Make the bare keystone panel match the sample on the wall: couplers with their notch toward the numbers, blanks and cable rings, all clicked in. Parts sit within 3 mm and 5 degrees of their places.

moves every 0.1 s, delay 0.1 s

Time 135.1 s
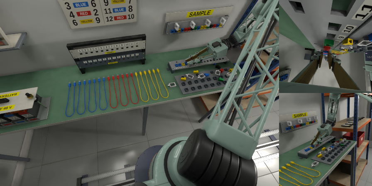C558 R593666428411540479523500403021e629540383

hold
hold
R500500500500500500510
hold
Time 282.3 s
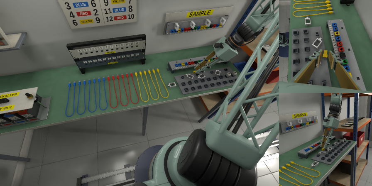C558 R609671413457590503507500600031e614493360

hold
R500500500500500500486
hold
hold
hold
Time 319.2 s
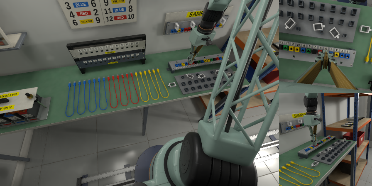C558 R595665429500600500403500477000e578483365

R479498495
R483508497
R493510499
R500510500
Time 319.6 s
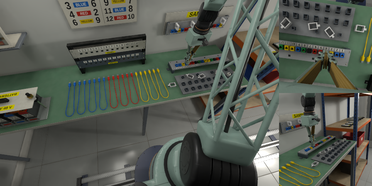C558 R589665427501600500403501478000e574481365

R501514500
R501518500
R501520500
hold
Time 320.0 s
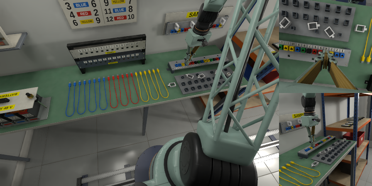C558 R589666428500600500403500477000e575482366

R500518500
R500504500
R500490500
R501487500
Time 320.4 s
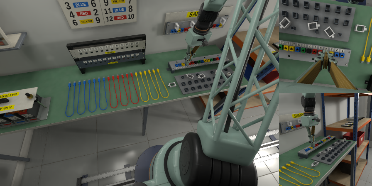C558 R589665427500600500403500478000e574481365

R501491500
hold
hold
hold
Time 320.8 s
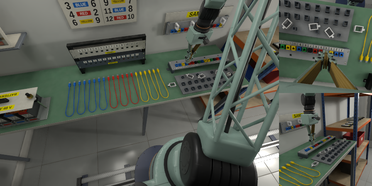C558 R589662427500600500403500477000e574480363

hold
R487503497
R476507495500500501500
R480510496
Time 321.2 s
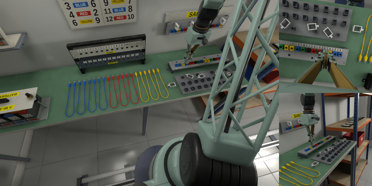C558 R585663426500600500403500478000e573480363

R494510498
R500511499
R501514500
R501517500
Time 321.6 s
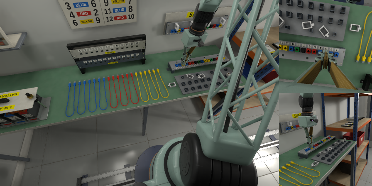C558 R582666426500600500403500478000e571481365

R501519500
R501520500
R501517500
R501504500
R499491500
R488491497
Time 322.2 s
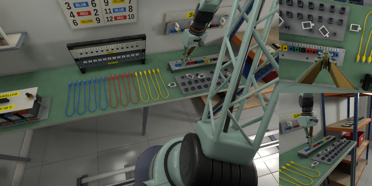C558 R582665426499600500403499478000e571480365

R478498495
R482508497
R494510499
R500511499
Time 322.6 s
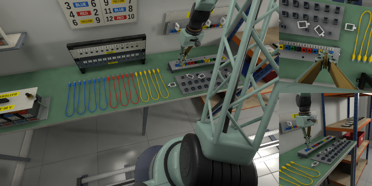C558 R576665424500600500403500477000e567479364

R501514500
R501518500
R501519500
R501520500
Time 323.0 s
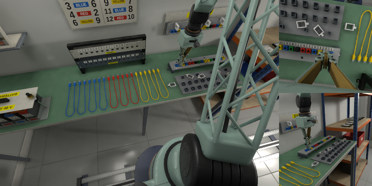C558 R576666425500600500403500478000e567480365

R501517500
R500501501
hold
hold
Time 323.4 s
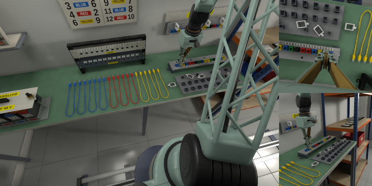C558 R576665424499600500403499478000e567479364

hold
hold
R501495501
R501490501
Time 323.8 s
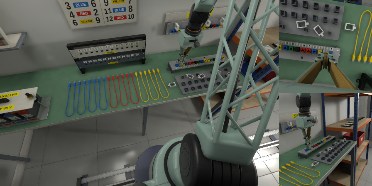C558 R576665424499600500403499478000e567480365

R500490500
hold
hold
hold
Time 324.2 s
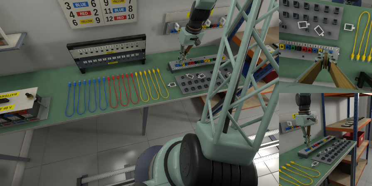C558 R576663424499600500403499478000e566478363

R488503496
R478506493
R482509495500500499500
R494510499
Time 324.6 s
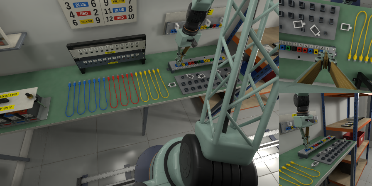C558 R570664423500600500403500478000e564478363

R500512500
R500514500
R501517500
R501520500
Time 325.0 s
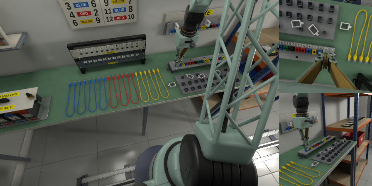C558 R569666423500600500403500478000e562479365

hold
R500501501
hold
hold
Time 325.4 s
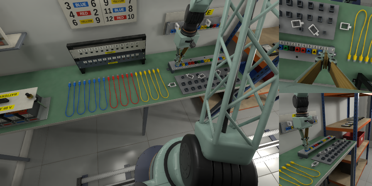C558 R569665423500600500403500478000e562478364

hold
hold
R500495501
R500490501
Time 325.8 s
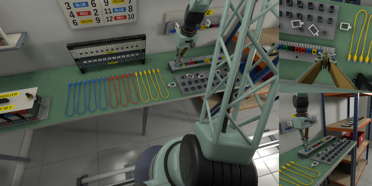C558 R569665423500600500403500478000e562479364

R500491500
hold
hold
hold
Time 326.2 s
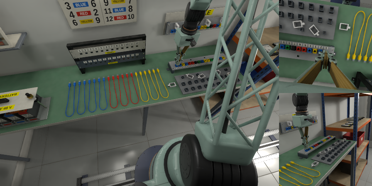C558 R569663423500600500403500478000e562477362

R502489499501497502540
R506480496501493503500
R514480489500490506500
R520489485499488509500
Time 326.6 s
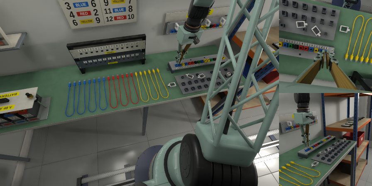C558 R571657422497600501404498471012e564474359

R523496483499486512500
R522499482499486513500
R521504484501486513500
R519505485503487513500
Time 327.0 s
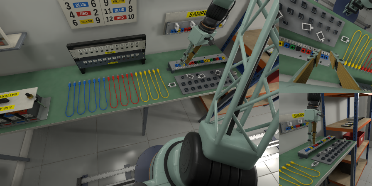C558 R581655414481598498414482452040e577473354

R518504486505488514500
R517505487507489514500
R517505487509490513500
R517504487510490513500
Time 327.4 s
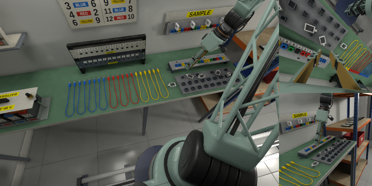C558 R588657409462592502429471436040e593477354

R516504487512491512500
R516504487513493511500
R516503487514495510500
R518504487516496510500
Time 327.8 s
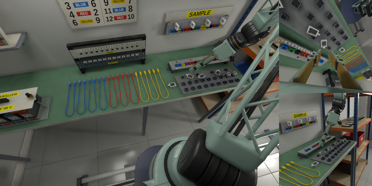C558 R595659403446583512442473423040e610482350

R518505486517497509500
R518506486517498507500
R516511486517499506500
R514516487517500506500
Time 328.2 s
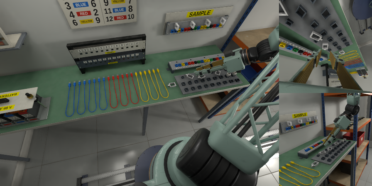C558 R603661397436571529448487416040e629489345

R505518494514499504500
R494518502509498502500
R490512505504498501500
hold
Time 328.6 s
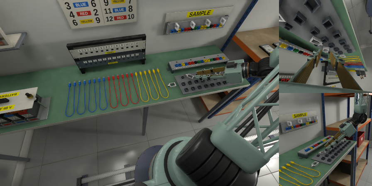C558 R604669396431561540450500414040e644501344

hold
R500499500500500499500
hold
hold
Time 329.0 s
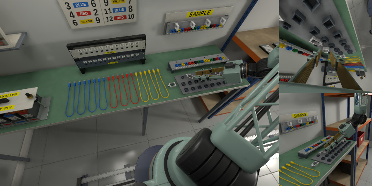C558 R603669396431561540450500413040e644502345

R497503502
R494507504
R491509506
R490509506
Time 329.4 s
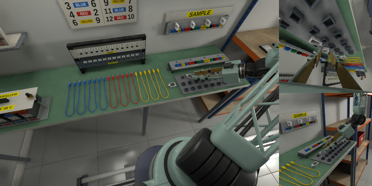C558 R601671397431561540450500413040e643503347

R491508505
R493507504
R495504503
R497502502
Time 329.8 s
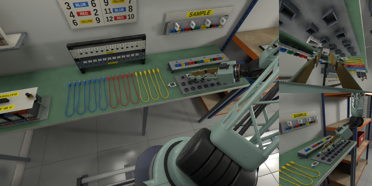C558 R598674399431561540450500413040e642506351

hold
hold
R500500500500501500483
hold
hold
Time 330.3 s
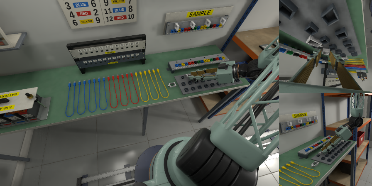C558 R597674400431561540450500414040e642506352

hold
hold
hold
hold
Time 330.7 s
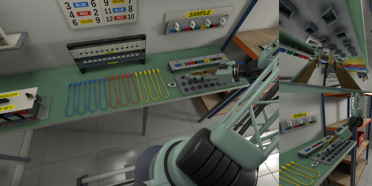C558 R597674400432561540449500414031e642506352

hold
R499489500499497499500
R498479501497494497500
R495476504494490495500
R492479509492486493500
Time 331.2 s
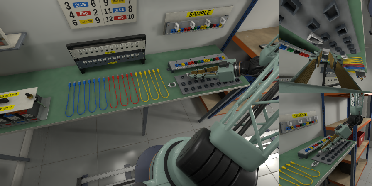C558 R597670400431563537453500412031e638502350

R490484511491485491500
R490487511490486490500
R490491511491487489500
R490493511491488488500
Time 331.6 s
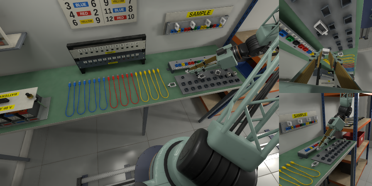C558 R593662404434574514471492405031e621491354

R490494510491488487500
R490494510492489486500
R490495510493490485500
R490496509493490484500
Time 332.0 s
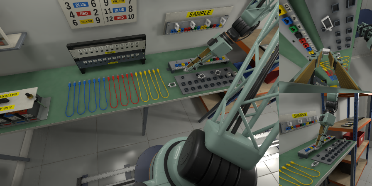C558 R589659408448585493486484402031e604486359

R491497509494491483500
R491496509495492483500
R491495510496492483500
R491496510496492482500
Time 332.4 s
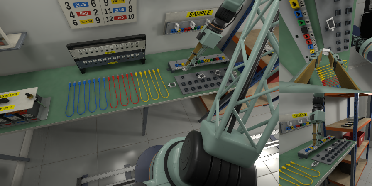C558 R585658412471594480494477403031e587483363

R490497509497492481500
R490496510499492481500
R491495510501492481500
R491496510502493481500
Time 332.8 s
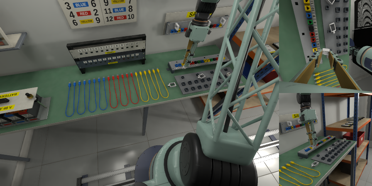C558 R582656416499597475498475403031e569481366

R490496510503493482500
R489495511504492482500
R488495512505492482500
R488495513507492483500
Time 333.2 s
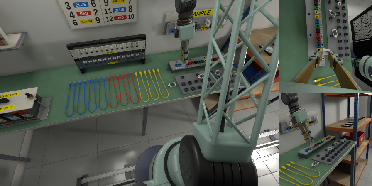C558 R577654421526594480503479402031e553480366

R487496513509491484500
R486497514510491485500
R483501517511490487500
R483508517510490488500
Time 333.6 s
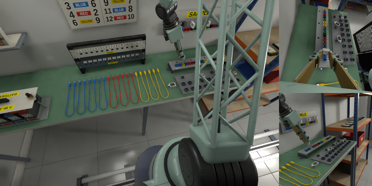C558 R572651427549587496511490401031e537479365

R487515512508492491500
R493519507506494495500
R498514501
R499505499
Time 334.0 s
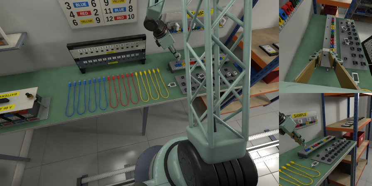C558 R566657433560579512521499402031e527485369

hold
R501501499
hold
hold
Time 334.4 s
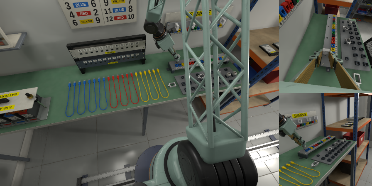C558 R566658433559579514522500403031e526485369

R501500500500500499500
hold
hold
hold
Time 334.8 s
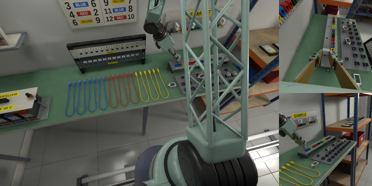C558 R566658433560579514522500403031e526485370

R500503499500500501500
R500506499
R500506499
R500506500
R500507500
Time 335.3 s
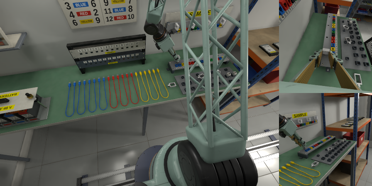C558 R566660432559580514522500402031e526486370

R500509500
R500507499
hold
hold
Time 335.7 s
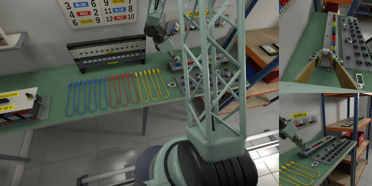C558 R566663432559579514522500403031e526488372

hold
R502504500
R503509500
R503513500
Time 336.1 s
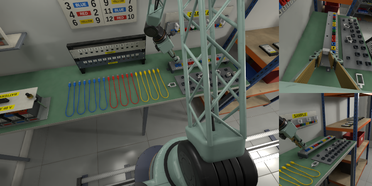C558 R566663433559579514522501403031e526488373

R504516501499500501500
R505516501
R505514501
R503508500
